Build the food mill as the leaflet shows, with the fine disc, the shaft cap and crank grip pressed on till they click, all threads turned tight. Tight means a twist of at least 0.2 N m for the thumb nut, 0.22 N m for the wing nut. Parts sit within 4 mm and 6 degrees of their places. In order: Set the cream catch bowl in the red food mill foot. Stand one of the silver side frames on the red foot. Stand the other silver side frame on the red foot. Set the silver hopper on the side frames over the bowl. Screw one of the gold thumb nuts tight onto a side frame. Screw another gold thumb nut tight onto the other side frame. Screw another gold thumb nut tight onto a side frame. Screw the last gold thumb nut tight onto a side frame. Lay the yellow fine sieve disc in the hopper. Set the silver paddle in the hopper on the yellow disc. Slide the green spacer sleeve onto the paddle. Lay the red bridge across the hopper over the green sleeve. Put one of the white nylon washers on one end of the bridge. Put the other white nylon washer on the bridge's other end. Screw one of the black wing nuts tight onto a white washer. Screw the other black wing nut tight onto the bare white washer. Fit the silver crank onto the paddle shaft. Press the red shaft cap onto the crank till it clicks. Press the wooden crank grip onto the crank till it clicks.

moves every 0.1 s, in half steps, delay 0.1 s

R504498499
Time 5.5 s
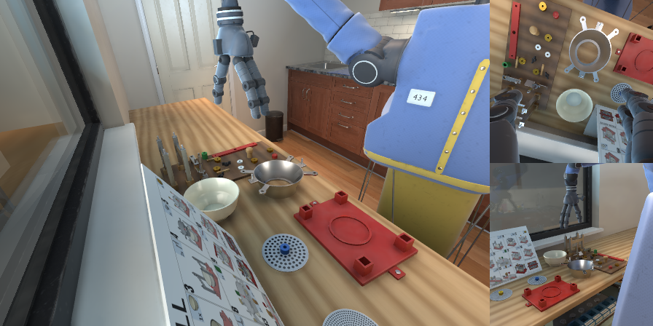C529 R492540404500600501564501423152t500408677i515590678m485590678e516436511

Rt500498499i500503499m500503499
Rt500490494i500510495m500510495
Rt500481487i500520488m500520488
Rt500476482i500524484m500524484
Rt500481485i500519487m500519487
Rt500491492
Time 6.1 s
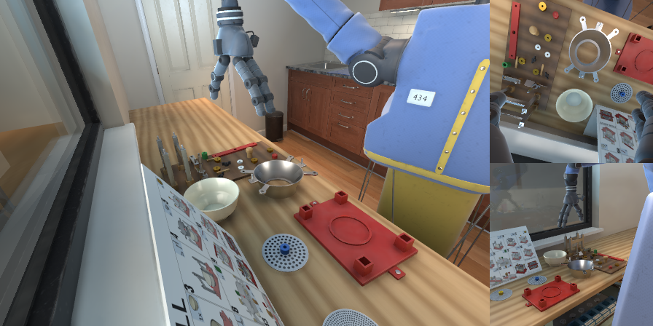C529 R492540404500600501564501423152t500387662i515612665m485612665e516436511

hold
hold
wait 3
Re495500503
hold
Re490496502
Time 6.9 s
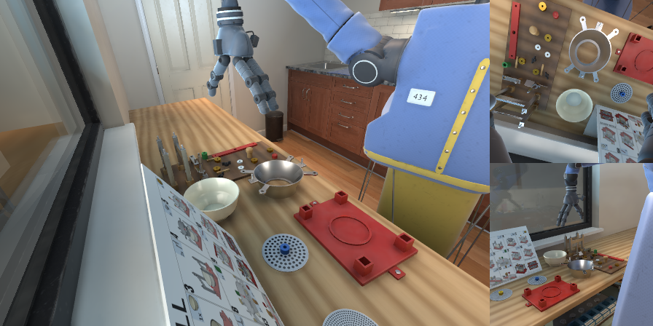C529 R492540404500600500564501423152t500381657i515619661m485619661e516436511

Re488496503
Re486492501
Re486492501
Re486490501
Re486490501
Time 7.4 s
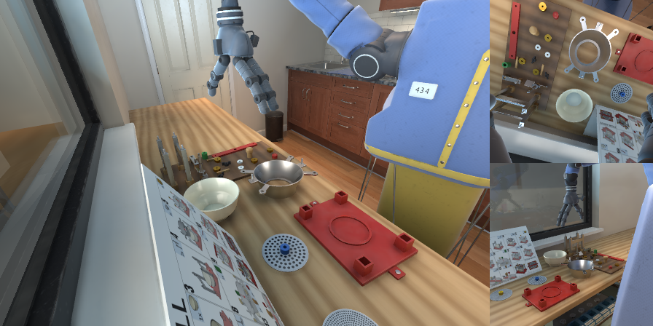C529 R492540404500600501564501423152t500381657i515619661m485619661e514433511

Re486488501
R504498501e484486502
Re482484500
Re481482498
Re481482498
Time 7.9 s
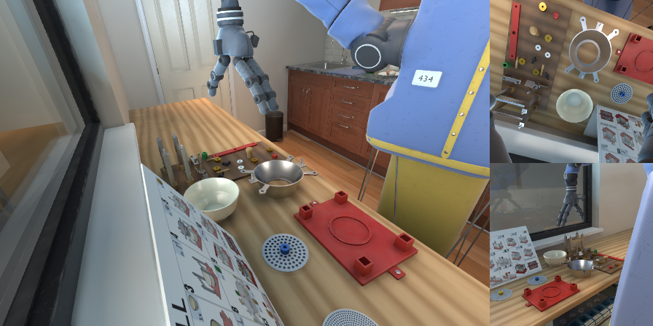C529 R492540404500600501564501423152t500381657i515619661m485619661e511428510

Re481482498
Re479482499
Re479480499
Re479480497
Re481480496
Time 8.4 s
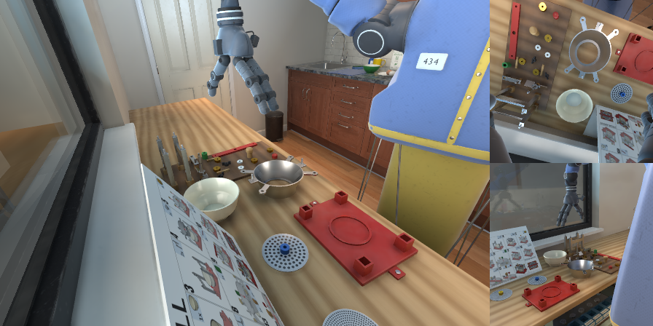C529 R492540404500600501564501424152t500381657i515619661m485619661e506422509

Re481480496
Re481480496
Re481478496
Re480480494
Re482480494
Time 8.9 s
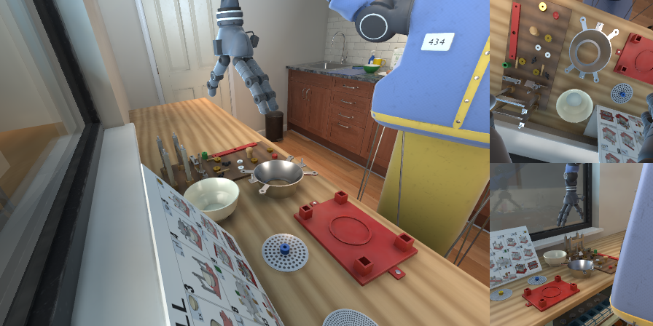C529 R492540404500600501564501423152t500381657i515619661m485619661e502415506

Re482482494
Re482482494
R504496499e482482494
Re482482494
Re482482494
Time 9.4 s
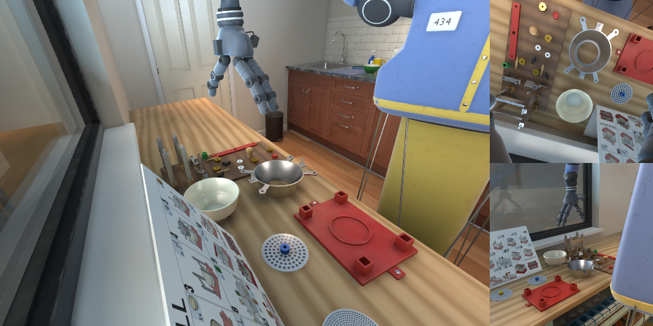C529 R492540404500600501565501424152t500381657i515619661m485619661e498408503

R504496501e482482494
Re482482494
Re482482492
R504496499e482482492
Re484482492
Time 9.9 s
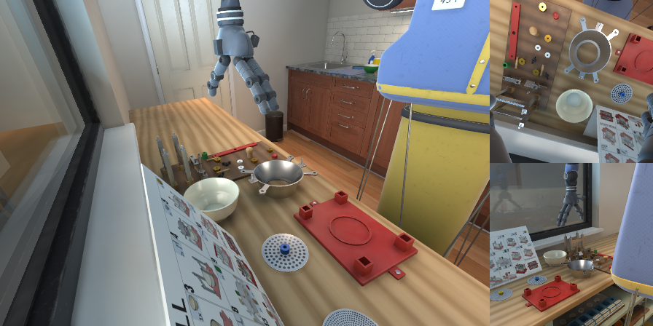C529 R492540404500600501565501424152t500381657i515619661m485619661e494402500

Re484484494
Re486486495
Re487490497
Re489492496
R504494501e491492498
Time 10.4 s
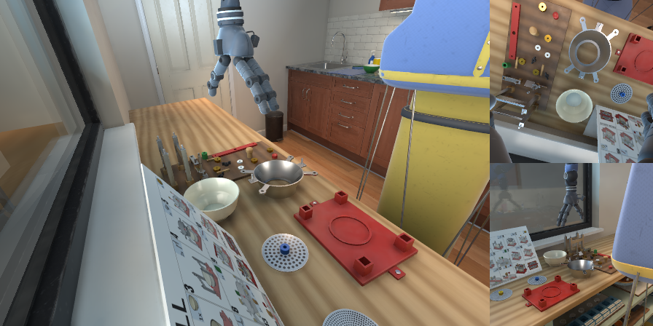C529 R492540404500600501565501424152t500381657i515619661m485619661e490397497

Re492494500
R504494499e492496500
Re494498499
hold
Re496500501
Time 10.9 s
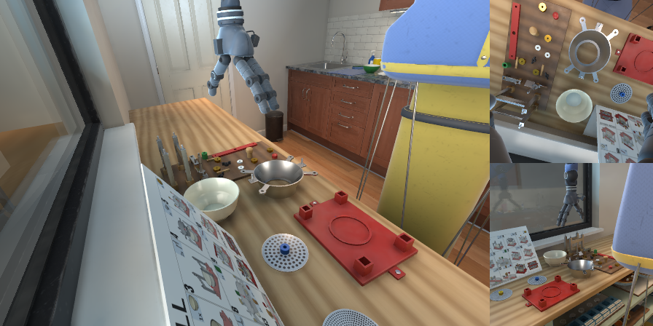C529 R492540404500600501565501424152t500381657i515619661m485619661e488394495

hold
hold
hold
hold
hold
B493501493
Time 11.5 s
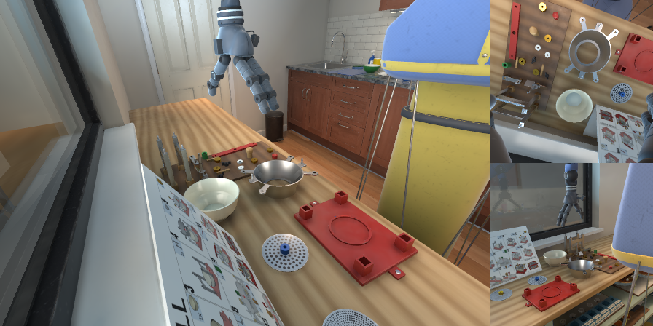C529 R492540404500600501565501424152t500381657i515619661m485619661e488393495

B479504480
B464508467
B457510460
B459509462
B470506472
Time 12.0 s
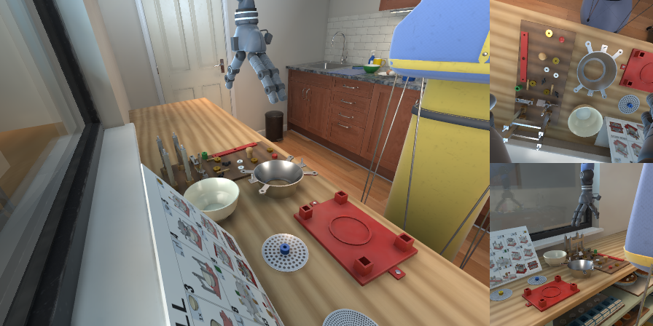C529 R504539428500600500557500418152t500381657i515619661m485619661e505393516

B485503487
hold
hold
hold
hold
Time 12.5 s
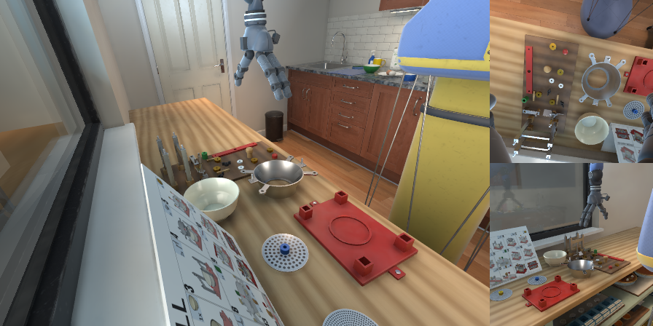C529 R507541434500600501554501416152t500381657i515619661m485619661e515394525

hold
hold
hold
hold
hold
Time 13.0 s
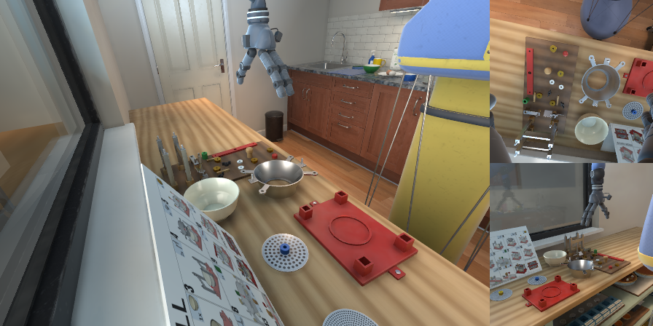C529 R509539436500600500554501416152t500381657i515619661m485619661e516393526

hold
hold
R507494503
R505494503
R501496504
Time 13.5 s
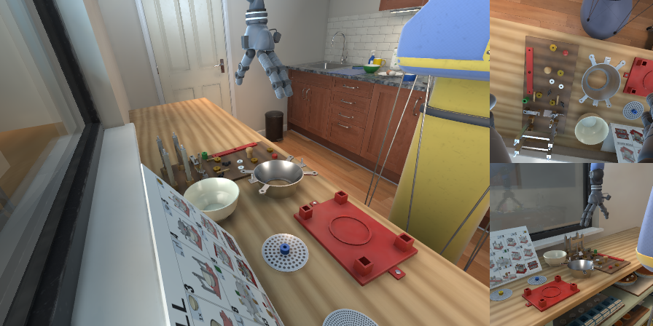C529 R508540436500600500554501416152t500381657i515619661m485619661e516393526

R497496503500502502500
R495494505
R496492507
R496492511500502502500
R497492513e506496509
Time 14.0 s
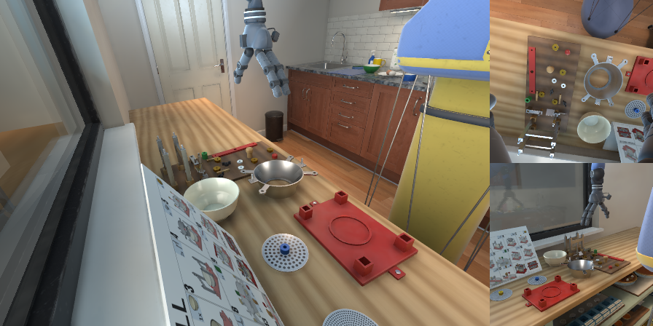C529 R507539437499600501553501415152t500381657i515619661m485619661e517393528

R495492514500502502500
R491490514500504502500
R489490515500504502500
R490490519503504503500e507494513
R491490521503504503500e509492512
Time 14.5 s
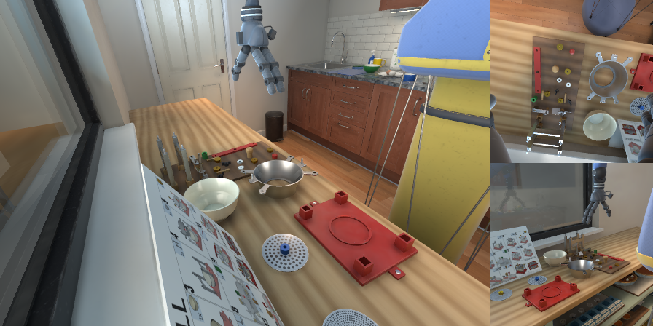C529 R504537441497600501551502414152t500381657i515619661m485619661e519392531

R489488521501504504500e512492516
R487486522500504502500e511496522
R488486526500504502500e513494521
R488488526501504504500
R488488528501506504500
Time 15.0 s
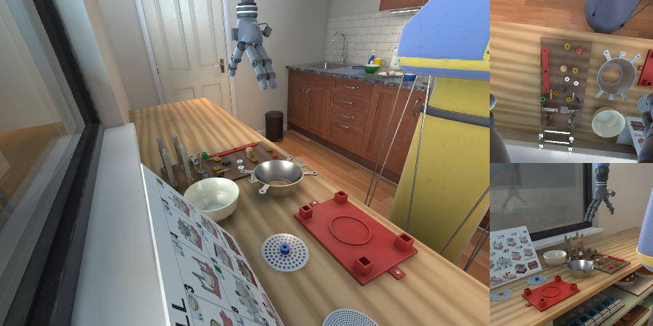C529 R500535448495600502547504412152t500381657i515619661m485619661e522389535

R486486528501506504500e514496523
R485484530501506504500
R487484532503506503500
R487486534503506503500e514498525
R486486534501506504500e518494524
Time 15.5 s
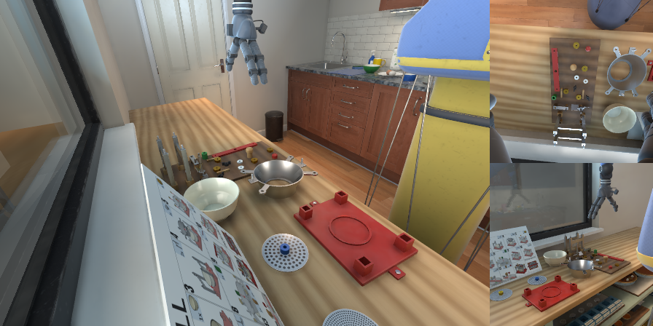C529 R495532456492600503542506410152t500381657i515619661m485619661e526387542

R486484534501508504500e519496528
R486484536501508504500e518498531
R486486538501508504500e518500531
R487486540501508504500e520500530
R489486542501508504500e522502532
